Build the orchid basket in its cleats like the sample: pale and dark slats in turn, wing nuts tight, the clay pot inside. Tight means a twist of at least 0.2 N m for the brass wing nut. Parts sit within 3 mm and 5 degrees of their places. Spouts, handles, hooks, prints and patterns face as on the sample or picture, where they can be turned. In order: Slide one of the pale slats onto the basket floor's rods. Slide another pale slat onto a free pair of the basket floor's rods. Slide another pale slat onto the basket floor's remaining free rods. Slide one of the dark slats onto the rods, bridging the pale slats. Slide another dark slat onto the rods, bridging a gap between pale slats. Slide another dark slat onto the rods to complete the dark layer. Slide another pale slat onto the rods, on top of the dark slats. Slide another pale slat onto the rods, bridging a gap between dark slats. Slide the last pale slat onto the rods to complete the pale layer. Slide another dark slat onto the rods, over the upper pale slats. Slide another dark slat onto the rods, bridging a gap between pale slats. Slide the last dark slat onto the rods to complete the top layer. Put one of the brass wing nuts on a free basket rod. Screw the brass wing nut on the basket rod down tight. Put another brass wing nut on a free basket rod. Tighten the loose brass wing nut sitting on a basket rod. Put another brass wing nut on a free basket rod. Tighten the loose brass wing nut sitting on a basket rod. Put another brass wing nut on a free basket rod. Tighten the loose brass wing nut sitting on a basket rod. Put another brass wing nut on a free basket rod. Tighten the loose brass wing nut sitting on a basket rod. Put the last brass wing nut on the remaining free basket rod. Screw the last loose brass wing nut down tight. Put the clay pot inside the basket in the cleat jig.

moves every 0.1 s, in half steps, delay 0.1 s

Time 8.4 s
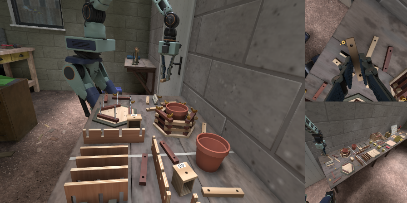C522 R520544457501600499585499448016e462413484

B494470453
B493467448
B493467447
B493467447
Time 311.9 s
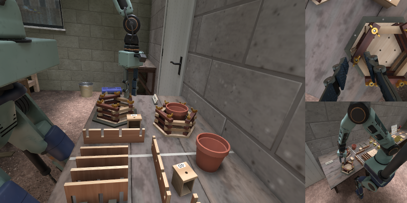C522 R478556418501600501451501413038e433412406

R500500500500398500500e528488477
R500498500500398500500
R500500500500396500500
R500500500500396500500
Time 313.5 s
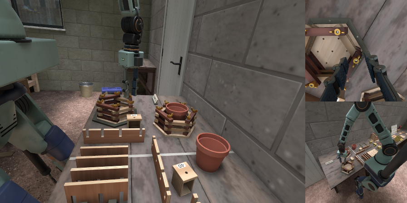C522 R478557417500600500551499586038e458407385

R501500498500396500500e523504479
R501500498500398500500
R500500500500398500500
R500502500500396500500
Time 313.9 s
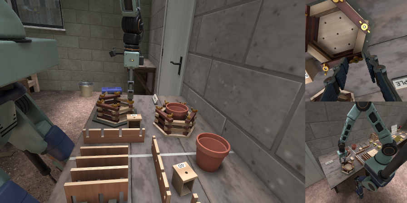C522 R478557417500600500477500597038e463408380

R500500500500400500468
R500500500500426500500
R500500500500456500500
R500500500500480500500
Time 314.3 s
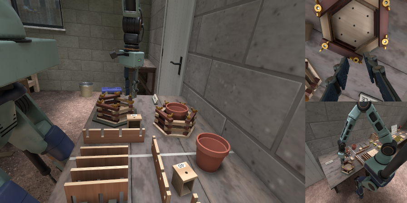C522 R478557417500600500420501560031e469410375

hold
R500500500
hold
hold
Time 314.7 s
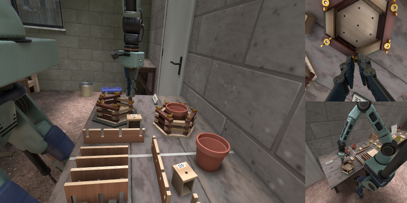C522 R478557417500600500415501552011e469410374

hold
R500500500502524501500
R500500500502550501500
R498500499500576500500
R498500499500594500500
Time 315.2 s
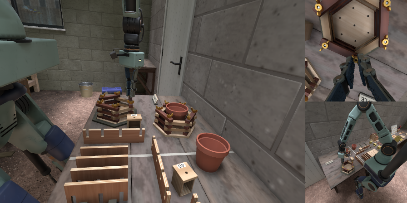C522 R478557417500600500431500572011e467409376

R498500499500602500500e468490532
R498500499500606500500
R498500499500606500500
R497500501500606500500
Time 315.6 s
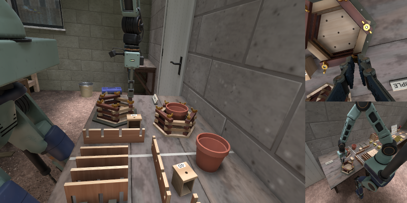C522 R478557417501600500500500600011e461407383

R499500502500606500500
R499500502500602500500
R499500502500602500500
R499500502500606500500e470500526
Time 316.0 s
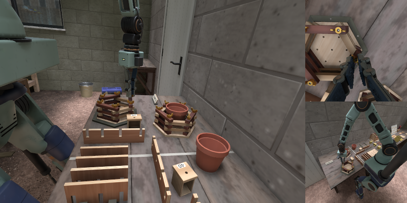C522 R478557417501600500571499571011e455406388

R499500502500606500500
R499500502500604500500
R499500502500606500500
R499500502500604500500
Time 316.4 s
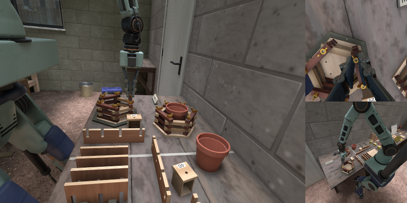C522 R478557417501600500600499508011e451407391

R499500502500604500500e470504526
R501500503500604500500
R501500503500604500500
R501500503500604500500
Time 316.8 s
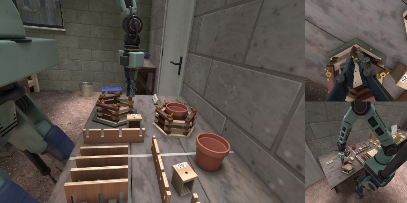C522 R478557417501600500576500436011e445407397

R502500501500604500500e467510527
R502500501500604500500
R502500501500606500500
R502500501500606500500
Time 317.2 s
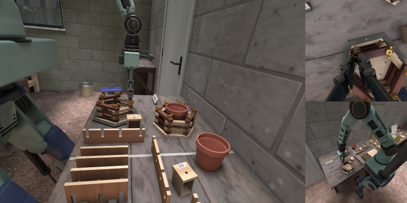C522 R478557417500600500509500400011e438410402

R502500501500606500500
R500500500501604498500e464518527
R500500500500604500500
R500500500498606499500
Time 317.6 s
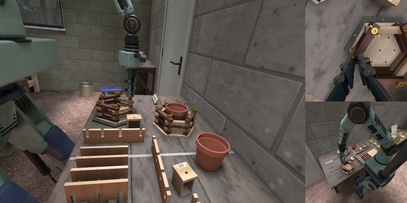C522 R478556418500600501436501423011e431413408

R500500500498604499500
R500500500500606500500
R500500500500606500500
R500500500500600500500e469524521
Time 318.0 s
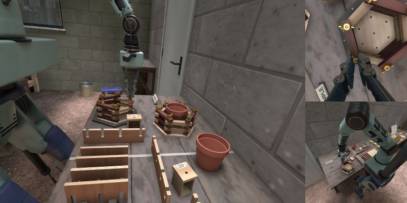C522 R478556418501600501400501492011e425417412

R500500500500574500500
R500500500500542500527
R500500500500498500500
R498500499498460499500
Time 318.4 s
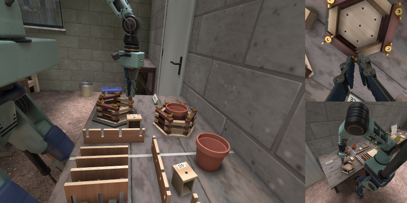C522 R478556418501600502411500545013e420420416

R501500498498426499500
R501500498500406500500e524482484
R500500500500398500500
R498500499500396500500
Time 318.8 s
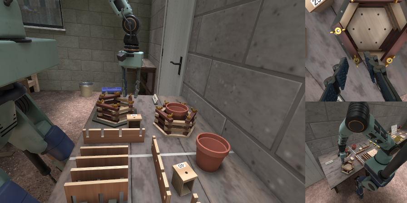C522 R478556418501600501400501499038e423417413

R500500500500396500500
R500498500500398500500
R500498500500396500500e527484479
R500500500500394500500
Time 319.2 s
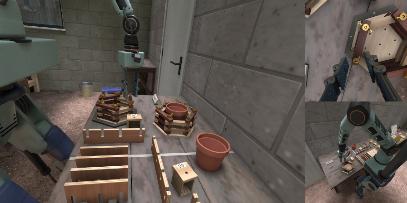C522 R478556418501600501429502429038e430413408

R500500500499398502500
R500500500500398500500
R500500500500396500500
R500498500500396500500
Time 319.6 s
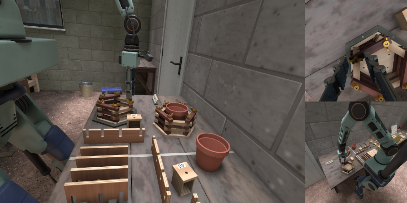C522 R478557417501600501500501400038e437410403

R500500500500394500500
R500500500500398500500
R500500500500398500500
R500500500500398500500e523496481
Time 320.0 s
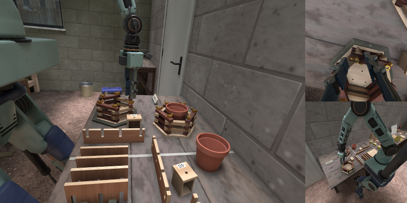C522 R478557417501600501571500429038e444407397

R500500500500398500500
R500500500500398500500
R501500498500396500500
R500500500500396500500
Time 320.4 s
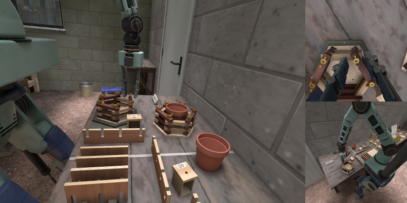C522 R478557417501600501600499498038e450407393

R500500500500396500500
R500500500500398500500
R500500500500398500500
R500500500500396500500
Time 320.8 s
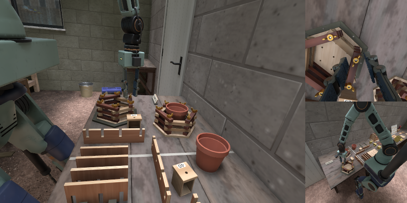C522 R478557417500600500572499569038e456407387

R500500500500398500500e519502481
R500500500500398500500
R500500500500396500500
R501500498500396500500
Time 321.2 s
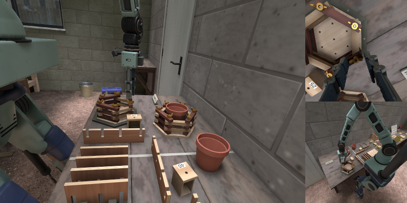C522 R478557417500600500502500600038e460407383

R500500500500396500500
R500500500500404500469
R500500500500426500500
R500502500500456500500
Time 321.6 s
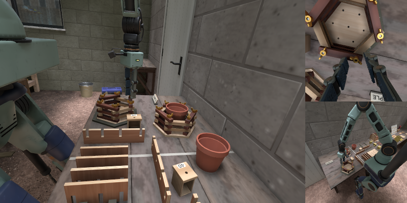C522 R478557417500600500432500573036e467409377

R499502502502480501500
R500500500
hold
hold
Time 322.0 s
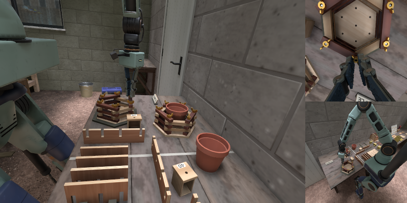C522 R478557417500600500419500558011e469410375

R500500500500524500500
R500500500500550500500
R500500500500578500500e474490526
R500500500500598500500
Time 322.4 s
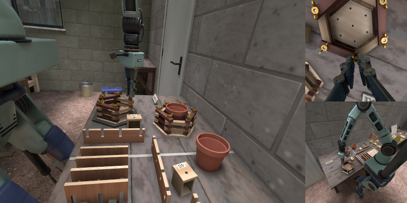C522 R478557417500600500430500572011e468409376

R500500500500606500500
R500500500500608500500
R500500500500610500500
R500500500500610500500
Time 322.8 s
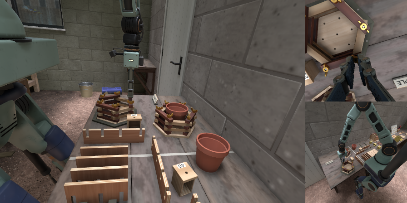C522 R478557417501600500499500600011e461407382

R500500500500606500500
R500500500500608500500
R500500500500608500500e469500528
R500500500500608500500
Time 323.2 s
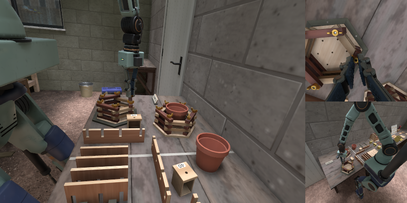C522 R478557417501600500579499561011e454407389

R499500502500606500500
R499500502500608500500
R499500502500610500500
R500500500500608500500
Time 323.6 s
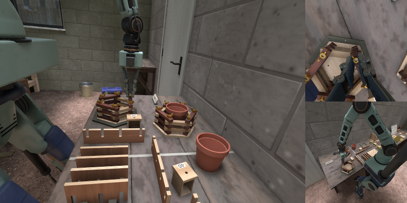C522 R478557417501600500600499495011e449407393

R500500500500608500500e469506528
R500500500500608500500
R500500500500608500500
R500500500500606500500
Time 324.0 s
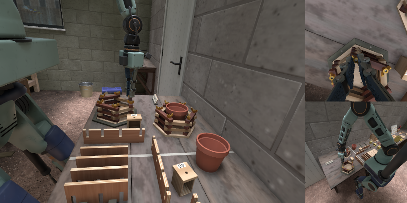C522 R478557417501600500557500418011e442408400

R500500500500608500500
R500500500500608500500e463514529
R500500500500606500500
R500500500500608500500
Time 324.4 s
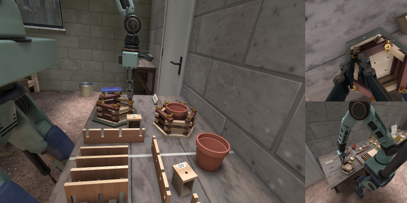C522 R478557417501600501480501402011e434411405

R500500500500608500500
R500500500500608500500
R500500500500608500500e463522526
R500500500500608500500
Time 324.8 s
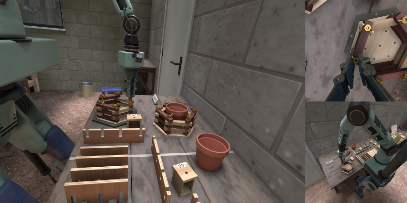C522 R478557418501600501421501439011e429414409

R500500500500608500500
R500500500500606500500
R500500500500608500500
R500500500500608500500e469526521
